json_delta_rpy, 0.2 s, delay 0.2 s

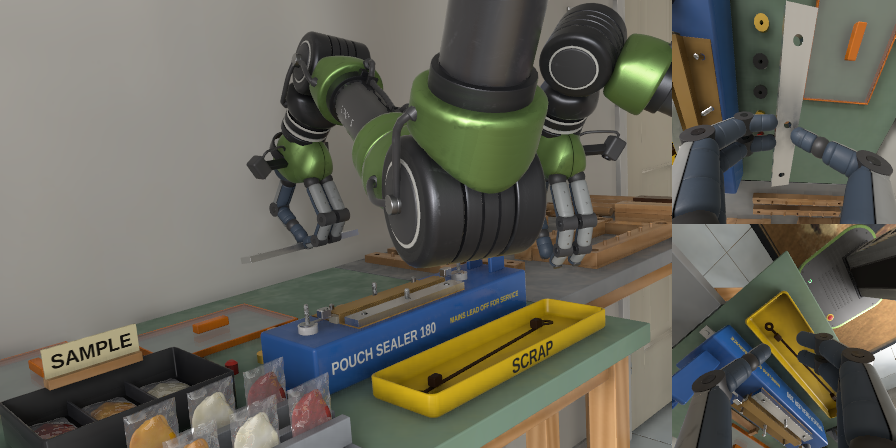R 333 -145 102, 0 0 -100, -87 50 0, 28, tips 0 -23 145, 12 22 146, -12 22 146. L 597 15 113, 2 -1 -100, 100 0 2, 13, tips 0 15 128, 12 -15 130, -12 -15 130. Base. Camera -113 570 292, 75 -64 -17, -66 -75 -9

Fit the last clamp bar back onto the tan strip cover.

{"right": {"position": {"x": 0.0, "y": 0.4, "z": 0.1}, "grip": 0.23}, "left": {"position": {"x": -7.6, "y": 10.0, "z": 0.6}, "grip": 0.00}}
